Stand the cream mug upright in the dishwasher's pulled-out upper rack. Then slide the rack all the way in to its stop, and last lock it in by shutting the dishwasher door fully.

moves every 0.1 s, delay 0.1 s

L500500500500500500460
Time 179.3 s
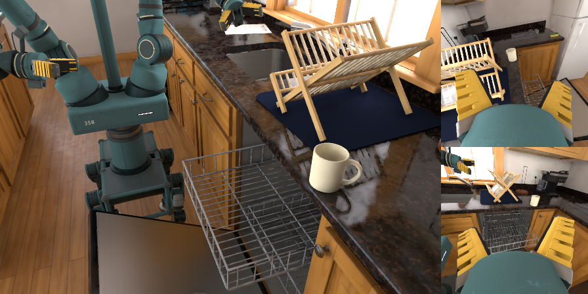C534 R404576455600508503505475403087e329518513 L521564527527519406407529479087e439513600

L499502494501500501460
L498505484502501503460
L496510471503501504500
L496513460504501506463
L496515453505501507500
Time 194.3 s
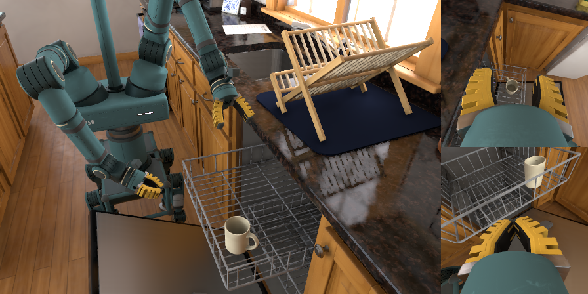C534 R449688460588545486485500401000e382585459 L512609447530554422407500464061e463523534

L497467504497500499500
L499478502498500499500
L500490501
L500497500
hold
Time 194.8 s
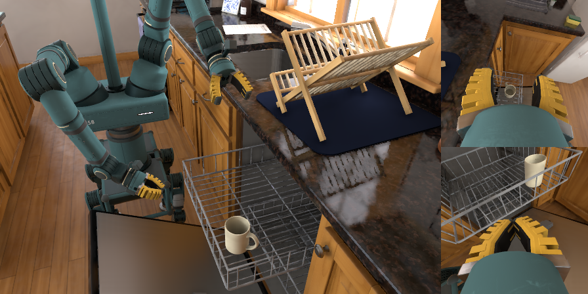C534 R449689460588545486484500401000e382586459 L511594449531550419407500464061e463517546

hold
R509504503
R518508507500499499500
R528512512500497499500
R531513513500497498500
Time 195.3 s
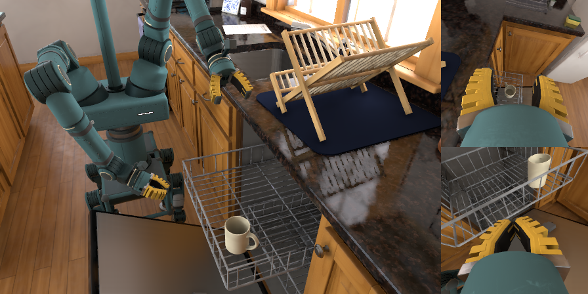C534 R454691462589544487486500401000e385588460 L511594449531550419407500464061e463517546

R531512513500497498500
R526509511
R521505509
R519502507
R517501506
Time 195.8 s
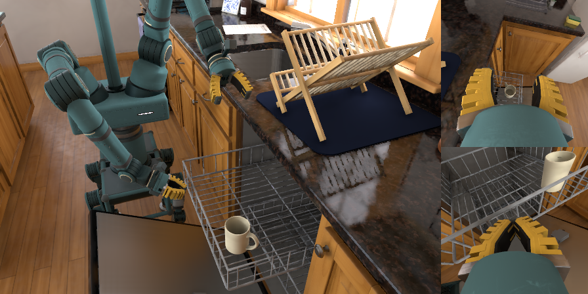C534 R469696468590543490489500401000e394596463 L511594449531550419407500464061e463517546

R517500506
R520500507
R527500509
R535500512
R539500513
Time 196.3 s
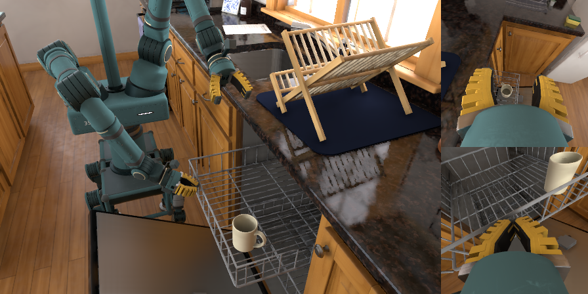C534 R480696471590543490489500401000e401598467 L511594449531550419407500464061e463517546

R542500515
R543500515
R543500515
R542500514
R542500514
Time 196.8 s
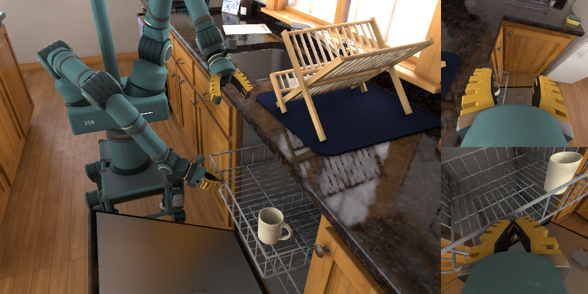C534 R502696479590543490489500401000e414602476 L511594449531550419407500464061e463517546

R543500515
R543500515
R542500514
R541500514
R539500513
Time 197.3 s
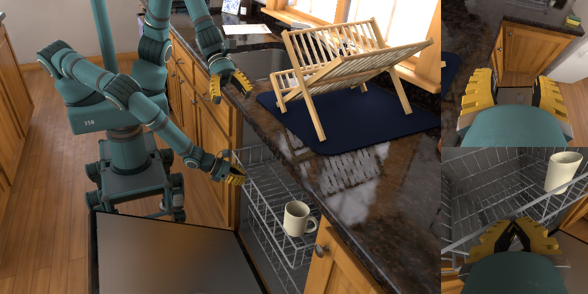C534 R524696487590543490489500401000e425609489 L511594449531550419407500464061e463517546

R535500512
R527500509
R520500507
R514500505
R511500503
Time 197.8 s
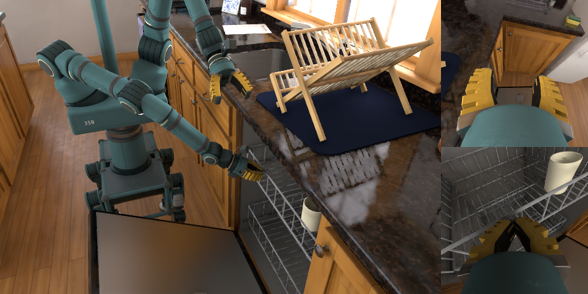C534 R539696492590543490489500401000e431619502 L511594449531550419407500464061e463517546

R510500503
R510500503
R510500503
R506500502
hold
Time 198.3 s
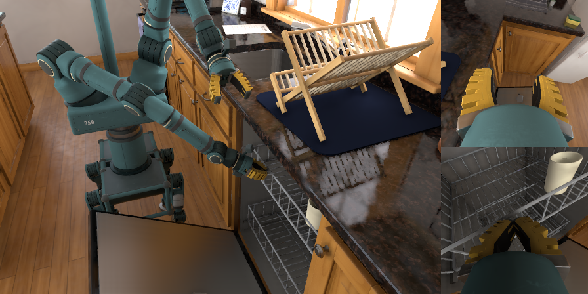C534 R543696493590543490489500401000e432624506 L511594449531550419407500464061e463517546

hold
hold
R494498499
R482497496
R466496489499500500500
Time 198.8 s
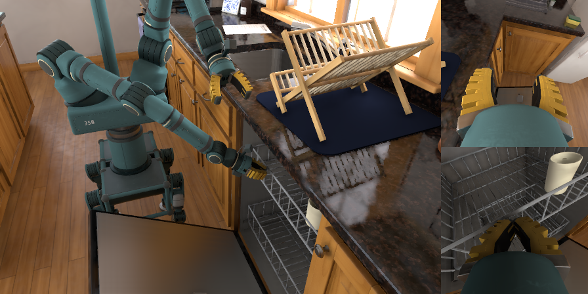C534 R541695493590542491489500401000e432623505 L511594449531550419407500464061e463517546

R456495486
R450495485
R448498485
R447501485500501500500
R447503485500503499500
